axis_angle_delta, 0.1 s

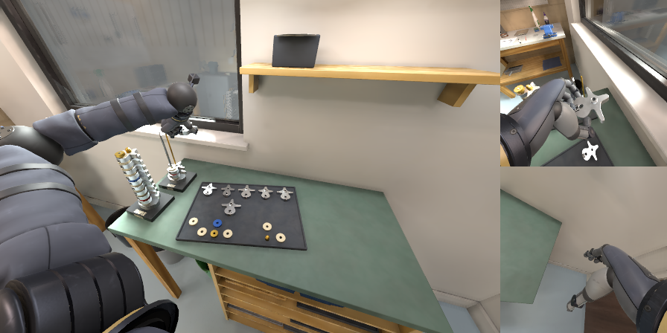R 515 -359 279, 0 0 -100, 100 0 0, 96, tips 15 -12 123, 21 106 124, 4 106 125, -13 107 122, -28 104 102. L 507 553 283, 49 13 -86, 26 -96 0, 27, tips 17 -19 107, 16 -75 108, 7 -46 63, -10 -43 56, -22 -42 51. Base. Head 30 36. Camera 126 44 555, 69 41 -59, 51 -86 0

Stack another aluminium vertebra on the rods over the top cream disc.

right position: 0.0 0.0 0.0
left position: -1.4 5.8 0.6; rotation: 0.73 -0.67 0.13 0.4; gripper: 1.1; thumb: 0.0 -1.2 -0.4; index: 0.2 1.1 -0.5; middle: 0.0 0.0 0.0; ring: 0.0 0.1 0.0; little: 0.1 0.1 0.1
base: 0.0 0.0 0.0
head: -0.1 0.0
